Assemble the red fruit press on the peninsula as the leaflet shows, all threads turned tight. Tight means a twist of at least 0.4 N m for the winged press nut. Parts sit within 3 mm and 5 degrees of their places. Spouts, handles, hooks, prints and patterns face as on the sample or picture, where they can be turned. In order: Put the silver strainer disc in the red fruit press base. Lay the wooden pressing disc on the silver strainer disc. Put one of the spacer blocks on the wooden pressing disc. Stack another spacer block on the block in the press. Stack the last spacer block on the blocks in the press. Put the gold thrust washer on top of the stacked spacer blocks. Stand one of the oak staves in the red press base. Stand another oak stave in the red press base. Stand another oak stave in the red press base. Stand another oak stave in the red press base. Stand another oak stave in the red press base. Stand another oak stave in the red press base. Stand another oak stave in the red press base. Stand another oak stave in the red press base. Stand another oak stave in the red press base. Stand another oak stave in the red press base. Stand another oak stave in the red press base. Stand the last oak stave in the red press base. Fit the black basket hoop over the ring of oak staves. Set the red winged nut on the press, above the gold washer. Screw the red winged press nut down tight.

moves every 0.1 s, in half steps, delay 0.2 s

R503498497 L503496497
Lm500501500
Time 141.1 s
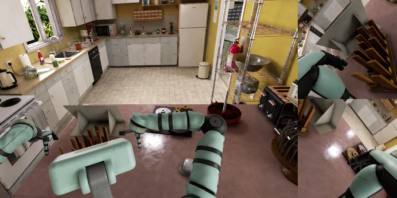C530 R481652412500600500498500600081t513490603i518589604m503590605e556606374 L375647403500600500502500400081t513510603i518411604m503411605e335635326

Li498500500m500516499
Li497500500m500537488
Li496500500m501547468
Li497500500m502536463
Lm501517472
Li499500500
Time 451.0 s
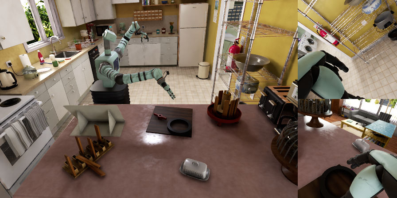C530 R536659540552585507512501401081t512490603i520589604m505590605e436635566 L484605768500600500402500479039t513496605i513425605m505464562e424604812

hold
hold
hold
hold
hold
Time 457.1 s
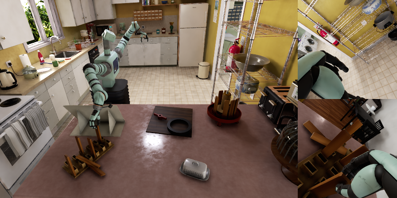C530 R404679477500600500447500415010t513528604i520550605m505550605e384609558 L484605767500600500402500479039t513496605i513425605m505464562e425604812

Rt500505498i499498499m500498499
Rt501513496i499495498m500495497
Rt501518493i498492497m500492496
Rt501516494
Rt501516494i499491497
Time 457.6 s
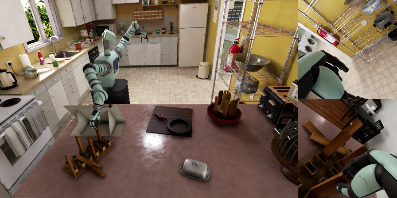C530 R404679477500600500447500415006t513530604i520549605m505548605e384609558 L484605767500600500402500479039t513496605i513425605m505464562e425604812

hold
Rm499492497
hold
R499498501
R499494501
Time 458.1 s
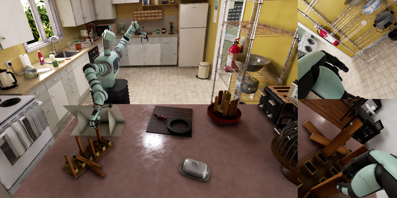C530 R404679477500600500447500415006t513530604i520548605m506548605e384609558 L484605767500600500402500479039t513496605i513425605m505464562e425604812

R499490501
R499486501
R499484501
R497484503t502515494i498493497m499493496
R497488503
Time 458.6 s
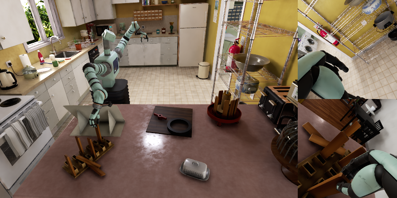C530 R404676477500600500447500415006t513530604i520548605m506548605e383608559 L484605767500600500402500479039t513496605i513425605m505464562e425604812

R497494500
hold
hold
R499502501
R499490501
R499470501
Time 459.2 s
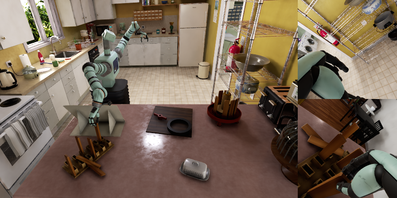C530 R404674477500600500447500415006t513530604i520548605m505548605e383607559 L484605767500600500402500479039t513496605i513425605m505464562e425604812

R520460500500496500500
R555462500500488500500
R583472501500480500500
R598482501500478500500
R603492509499476499500
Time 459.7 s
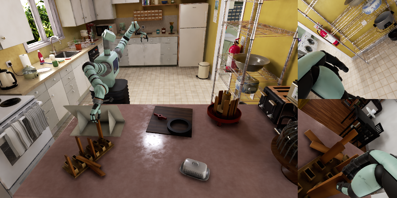C530 R412666477500600500452500412006t513530604i520548605m505548605e384608559 L484605768500600500402500479039t513496605i513425605m505464562e425604812

R601496525499474499500
R597496538499474499500
R592496547500476500500
R588500557501476499500
R583502564500476497500
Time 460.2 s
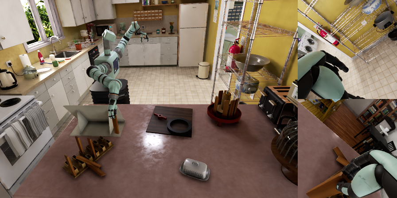C530 R440663483499600500474500403006t514530604i520548605m505548605e391614556 L484605767500600500402500479039t513496605i513425605m505464562e425604812

R576504571500478497500
R567506579500478500500
R556508585500478500500
R545510590501480499500
R533508581501484499500t501516494i499491497
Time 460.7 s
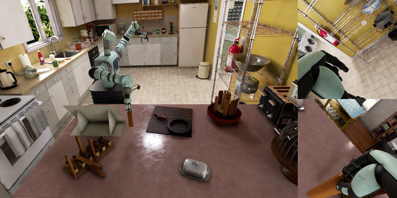C530 R462664503500600499496499400006t514530604i520548605m505548605e393615556 L484605768500600500402500479039t513496605i513425605m505464562e425604812

R521508563503488500500
R512508538503492500500
R504504516
hold
hold
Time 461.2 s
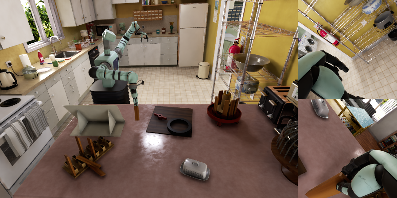C530 R469665520500600500508500400005t513530604i521548605m505548605e393615556 L484605768500600500402500479039t513496605i513425605m505464562e425604812

hold
hold
hold
R497502500
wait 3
R497502500 B505500500
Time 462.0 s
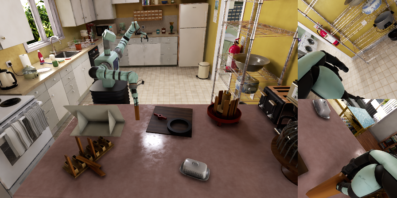C530 R469666520500600500508500400005t513530604i521548605m505548605e393615556 L484605768500600500402500479039t513496605i513425605m505464562e425604812

B514499500
B523499500
B532499500
B541499500
B548498500
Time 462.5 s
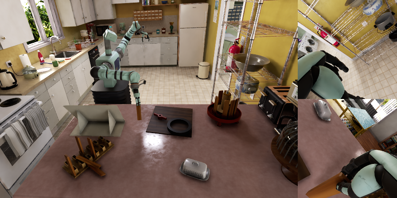C530 R477665519501600500508500400005t513530604i521548605m505548605e403615554 L492604766500600500402500479039t513496605i513425605m505464562e434604811

B554498501
B559499501
B563499500
B564498500
B565498500
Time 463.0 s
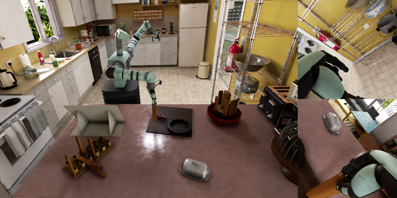C530 R509666515500600500508500400005t513530604i521548605m505548605e433615551 L523604762500600500402500479039t513496605i513425605m505464562e464604807

B564498500
B561498500
B557498501
B552498501
B545498500
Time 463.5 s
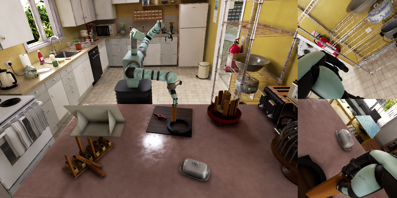C530 R544666511500600500508500400005t513530604i521548605m505548605e467615547 L559605758500600500402500479039t513496605i513425605m505464562e498604803

B538498500
B530499500
B520500500
B510500500
hold
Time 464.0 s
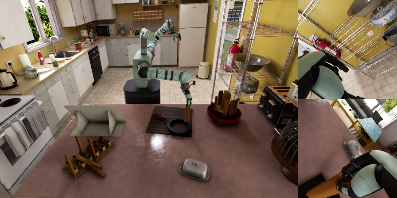C530 R564666508500600500508500400005t513530604i521548605m505548605e486614544 L578605756499600500402499479039t513496605i513425605m505464562e517604801

hold
Rt502516494i497491496m500493497
hold
hold
hold
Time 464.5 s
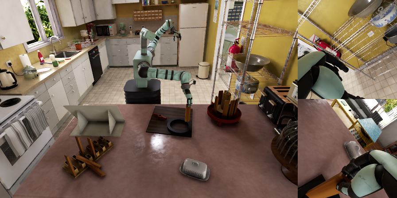C530 R562665508500600500508500400006t513530604i520548605m506548605e487615544 L577604756500600500402500479039t513496605i513425605m505464562e518604801

hold
hold
hold
hold
R515498510500496500500
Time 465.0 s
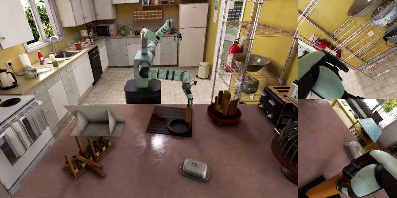C530 R563666508500600500508500400006t513530604i519548605m506548605e487615544 L578605756500600500402500479039t513496605i513425605m505464562e518604801

R538494522500490500500
R559490535500482500500
R572486547500478500500
R581482553500476500500
R582482554500474500500
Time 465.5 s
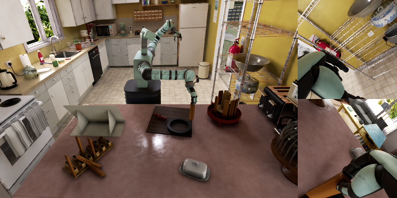C530 R575663515500600501520501402006t513530604i519548605m506548605e495621543 L578605756500600500402500479039t513496605i513425605m505464562e518604801

R585482554499474499500
R585484554499474499500
R585484554499474499500
R585484554499474499500
R585484554500474500500
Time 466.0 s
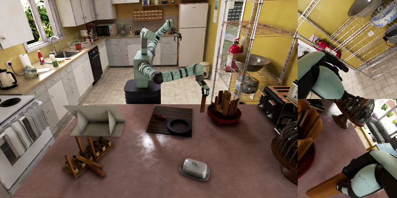C530 R599658530499600500544500410005t513530604i519548605m506548605e515629547 L578605756500600500402500479039t513496605i513425605m505464562e518604801

R584486553501476499500
R579496554500478497500
R574506554499480499500
R556512544499486499500
R536514532500492497500
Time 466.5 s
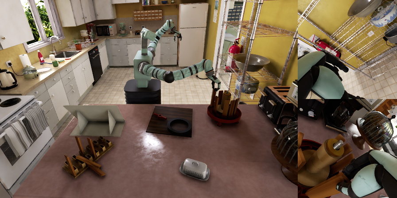C530 R622656546499600500562501422005t513530604i519548605m506548605e536632559 L578605756500600500402500479039t513496605i513425605m505464562e518604801

R515510516500496497500
hold
hold
hold
R494508503499498499500
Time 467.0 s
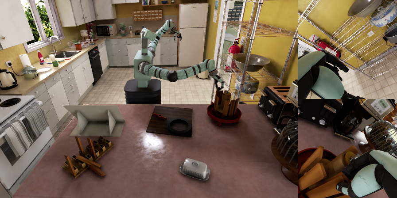C530 R628658550500600500565500424005t513530604i519548605m506548605e540633562 L578605756500600500402500479039t513496605i513425605m505464562e518604801

R493514504497494497500
R493518501497496497500
R494518500
R497524500
R499526501
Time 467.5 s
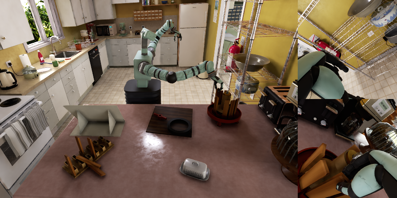C530 R627661550501600498567498426005t513530604i519548605m506548605e537635560 L578605756500600500402500479039t513496605i513425605m505464562e518604801

R499528501
R497528500
R497518500
hold
hold
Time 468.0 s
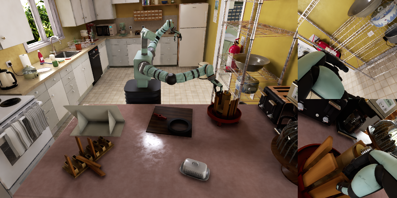C530 R627668550501600498567498426005t513530604i519548605m506548605e537638560 L578605756500600500402500479039t513496605i513425605m505464562e518604801

hold
R497502500
hold
Rt501508497i500496498m499496498
R497500500t500499500i500499500m500499500
Ri500501500m500501500
Rt500499500i499502500m500502500
Rt500499500i500502500m500503500
Rt500498500i500503500m500503500
Rt500495500i500505500m500506500
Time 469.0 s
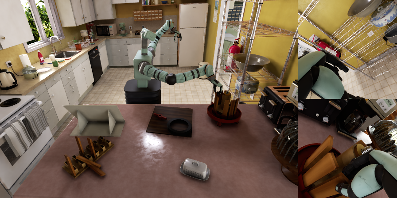C530 R627668550501600498567498426010t513528604i519550605m506550605e537638560 L578605756500600500402500479039t513496605i513425605m505464562e518604801

Ri500505500
hold
R497498500i501502500
R497482500
R499462501
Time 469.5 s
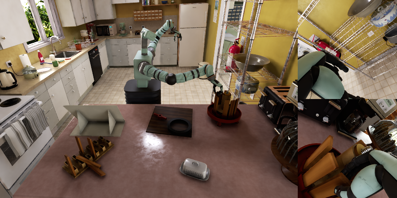C530 R627667550501600498567498426020t513523604i519556605m506556605e537638560 L578605756500600500402500479039t513496605i513425605m505464562e518604801

R500446511500492500500
R501440524500482500500
R502450534500472500500
R503464541500466500500t500499500i500501500
R506472544500464500500i500500501
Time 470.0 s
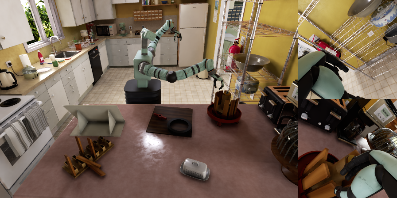C530 R628654555501600499576498435021t513523604i520556605m506556605e538633561 L578605756500600500402500479039t513496605i513425605m505464562e518604801

R506476544501464501500
R505476545501464501500e507484507
R505474545500464500500t500500501
R503474544500464500500i500500499
R503474544500464500500
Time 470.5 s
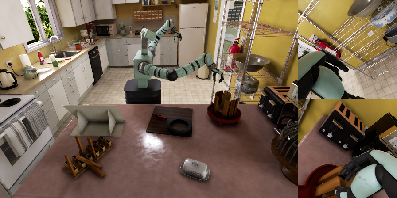C530 R630646567501600499594499465022t513522604i520556606m506556605e539630562 L578605756500600500402500479039t513496605i513425605m505464562e518603801

R505474543503464500500t500501500
R505476543503466500500
R505480537500470500500
R502484528500476500500
R500492517500486500500
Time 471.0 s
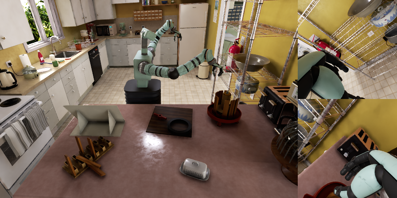C530 R631639579501600499600499497021t513522605i520556605m506556605e543628566 L578605756500600500402500479039t513496605i513425605m505464562e518604801

hold
hold
hold
B499500500
B496500500
B491500500
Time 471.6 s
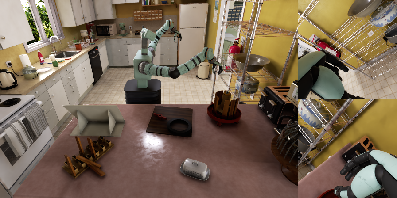C530 R632638581501600500600499503021t513523605i520556605m506556605e543628567 L578605756500600500402500479039t513496605i513425605m505464562e518604801

B485500499
B480500499
B475500499
B470501499
B465501499
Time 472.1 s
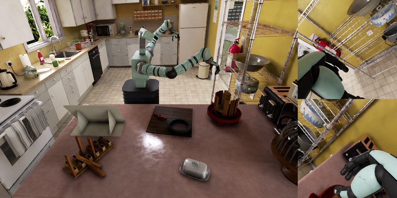C530 R622638582501600499600499503021t513523605i520556605m506556605e534628567 L569605757500600500402500479039t513496605i513425605m505464562e508604802

B461500499
B457500499
B452501499
B448501499
B445501498
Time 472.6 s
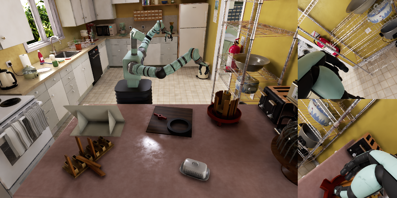C530 R600638583501600500600499503021t513523605i520556605m506556605e511628569 L547605759500600500402500480039t513496605i513425605m505464562e487604804

B442501498
B438501498
B436500498
B433500498
B431501499
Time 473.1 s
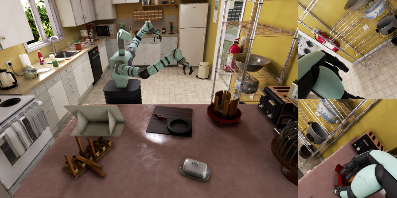C530 R566638586501600499600499502021t513523605i520556605m506556605e477628573 L515605762500600500402500480039t513496605i513425605m505464562e455604807

B430501498
B429501498
B428501498
B427501498
B426501498
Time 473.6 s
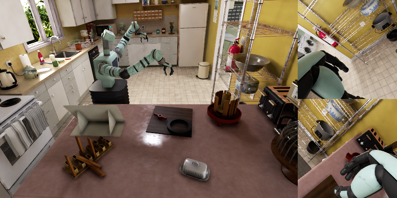C530 R526638589501600500600499501021t513523605i520556605m506556605e438628577 L476605766500600500402500481039t513496605i513425605m505464562e417604811

B427501498
B428501498
B428501498
B429501498
B432501498
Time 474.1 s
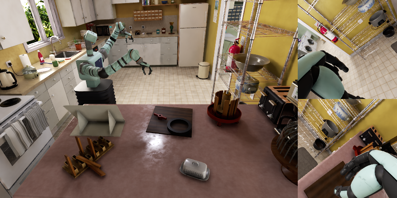C530 R481636594502600499600498501021t513523605i520556605m506556605e398628583 L431604771501600500402501482039t513496605i513425605m505464562e380603815

R534514498 B435501498
B437501498
R506494500 B439501498
R499494496 B441501498
B445500498
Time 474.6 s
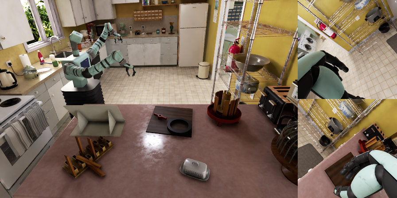C530 R449638598500600499600500500021t513523605i520556605m506556605e364628590 L401605774499600500402499483039t513496605i513425605m505464562e347604819

R509504492 B449500498
B453500498
B457500499
B462500499
R495494489 B468500500
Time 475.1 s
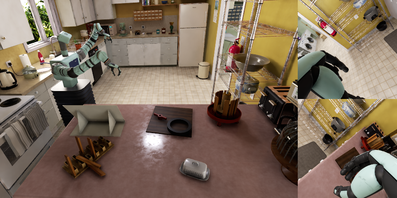C530 R421639601500600499600500499021t513523605i520556605m506556605e334628592 L375606778499600500401499483039t513496605i513425605m505464562e320603823

B472501499
R479488504 B475501499
B479501500
B485501500
B491500500
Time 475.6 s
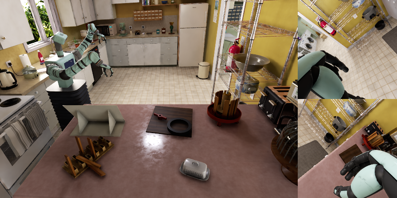C530 R404638601501600499600499499021t513523605i520556605m506556605e317628591 L358605779500600500401500483039t513496605i513425605m505464562e301603826

hold
B500497500
B501492500
B501486500
B500480500
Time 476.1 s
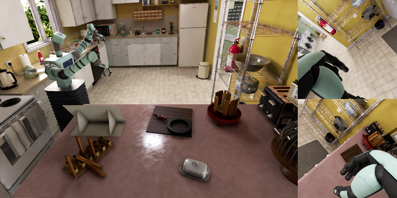C530 R404639601500600499600500499021t513523605i520556605m506556605e315628590 L358606778499600500401499484039t513496605i513425605m505464562e299603825

B500473500
B501467500
B501462500
B501457499
B501452499
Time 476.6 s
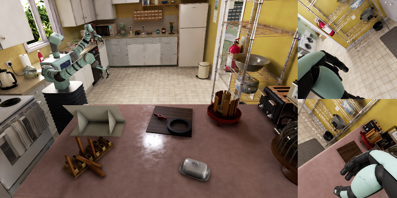C530 R401638585501600499600499499021t513523605i520556605m506556605e312628574 L355605762500600500401500484039t513496605i513425605m505464562e298603809

B501448500
B501444500
B502440500
R496498496 B502437500
B501434500
